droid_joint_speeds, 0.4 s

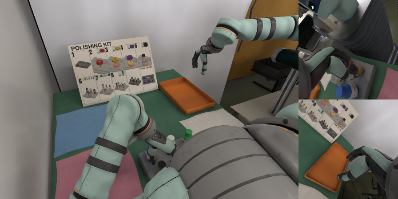R joints 96 45 -77 96 -146 90 -130, 577 -61 211, 0 0 -100, 100 0 0, 55, tips 13 5 105, 18 72 106, 3 73 105. L joints 10 45 -2 135 141 -133 -9, 263 222 97, 0 0 -100, 40 92 0, 41, tips 13 -13 105, 18 -66 106, 3 -66 106. Torso joints 240. Base. Camera -11 349 532, 78 -24 -58, -30 -95 0

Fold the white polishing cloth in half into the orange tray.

[0.02, 0.01, -0.01, 0.06, -0.01, 0.05, 0.04, 0.47, 0.000, 0.005, 0.000, 0.000, -0.006, 0.000, 0.000, -0.003, 0.000, 0.40, 0.30, 0.07, 0.08, 0.33, 0.23, 0.35, 0.49, 0.000, 0.000, 0.000, 0.000, 0.000, 0.000, 0.000, 0.000, 0.000, 0.001, 0.000, 0.000, 0.000]
